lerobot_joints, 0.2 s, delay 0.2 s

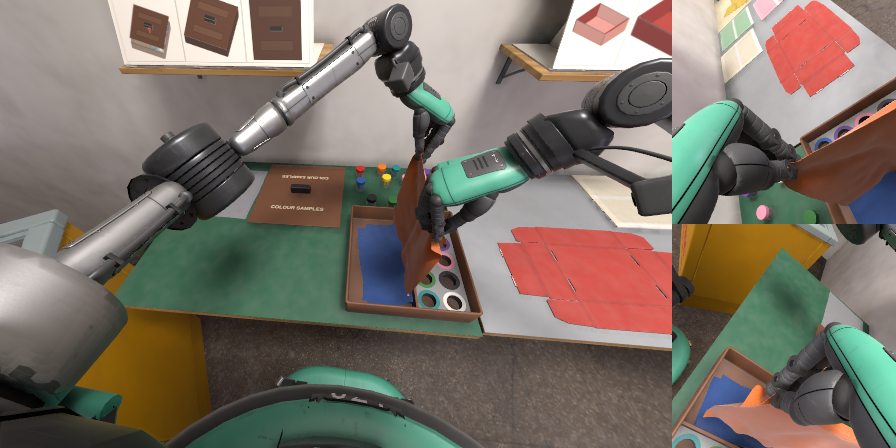R joints 98 68 -86 126 117 -64 -39, 349 -114 280, 1 1 -100, -5 100 1, 0, tips 13 42 124, 23 47 125, 4 51 127, -13 47 121, -27 49 109. L joints 82 4 -56 61 83 -80 -36, 546 -105 286, 0 0 -100, -7 100 0, 0, tips 14 -45 125, 23 -51 126, 4 -49 127, -13 -47 122, -28 -49 109. Torso joints 276. Base. Head 8 46. Camera 118 11 564, 62 10 -78, 14 -99 -1
{"right_j1.pos": 98.0, "right_j2.pos": 68.3, "right_j3.pos": -85.7, "right_j4.pos": 126.4, "right_j5.pos": 116.9, "right_j6.pos": -64.2, "right_j7.pos": -38.7, "right_grip.pos": 0, "right_thumb_x.pos": 13.3, "right_thumb_y.pos": 42.2, "right_thumb_z.pos": 124.3, "right_index_x.pos": 22.8, "right_index_y.pos": 46.8, "right_index_z.pos": 124.5, "right_middle_x.pos": 4.4, "right_middle_y.pos": 51.0, "right_middle_z.pos": 127.0, "right_ring_x.pos": -12.7, "right_ring_y.pos": 47.4, "right_ring_z.pos": 121.4, "right_little_x.pos": -27.4, "right_little_y.pos": 49.0, "right_little_z.pos": 109.2, "left_j1.pos": 81.5, "left_j2.pos": 3.5, "left_j3.pos": -56.3, "left_j4.pos": 60.8, "left_j5.pos": 82.8, "left_j6.pos": -80.2, "left_j7.pos": -36.2, "left_grip.pos": 0, "left_thumb_x.pos": 14.3, "left_thumb_y.pos": -44.6, "left_thumb_z.pos": 125.1, "left_index_x.pos": 23.3, "left_index_y.pos": -51.0, "left_index_z.pos": 125.9, "left_middle_x.pos": 3.9, "left_middle_y.pos": -49.0, "left_middle_z.pos": 126.8, "left_ring_x.pos": -12.8, "left_ring_y.pos": -47.3, "left_ring_z.pos": 121.8, "left_little_x.pos": -27.8, "left_little_y.pos": -49.2, "left_little_z.pos": 109.2, "t1.pos": 275.6, "forward.pos": 0.0, "left.pos": 0.0, "turn_left.pos": 0.0, "pan.pos": 8.0, "tilt.pos": 46.0}

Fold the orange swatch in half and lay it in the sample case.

{"right_j1.pos": 93.5, "right_j2.pos": 68.8, "right_j3.pos": -87.9, "right_j4.pos": 126.8, "right_j5.pos": 112.8, "right_j6.pos": -60.5, "right_j7.pos": -40.8, "right_grip.pos": 0, "right_thumb_x.pos": 17.2, "right_thumb_y.pos": 61.8, "right_thumb_z.pos": 116.8, "right_index_x.pos": 19.8, "right_index_y.pos": 37.4, "right_index_z.pos": 120.7, "right_middle_x.pos": 4.2, "right_middle_y.pos": 43.5, "right_middle_z.pos": 123.3, "right_ring_x.pos": -12.6, "right_ring_y.pos": 47.4, "right_ring_z.pos": 121.2, "right_little_x.pos": -27.6, "right_little_y.pos": 49.1, "right_little_z.pos": 109.2, "left_j1.pos": 77.7, "left_j2.pos": 4.4, "left_j3.pos": -57.2, "left_j4.pos": 61.9, "left_j5.pos": 81.4, "left_j6.pos": -77.7, "left_j7.pos": -37.5, "left_grip.pos": 0, "left_thumb_x.pos": 17.4, "left_thumb_y.pos": -66.7, "left_thumb_z.pos": 116.4, "left_index_x.pos": 19.7, "left_index_y.pos": -36.3, "left_index_z.pos": 119.9, "left_middle_x.pos": 4.7, "left_middle_y.pos": -41.2, "left_middle_z.pos": 122.7, "left_ring_x.pos": -12.8, "left_ring_y.pos": -47.2, "left_ring_z.pos": 121.8, "left_little_x.pos": -27.7, "left_little_y.pos": -49.1, "left_little_z.pos": 109.2, "t1.pos": 275.5, "forward.pos": -0.1, "left.pos": 0.0, "turn_left.pos": 0.0, "pan.pos": 8.1, "tilt.pos": 46.0}
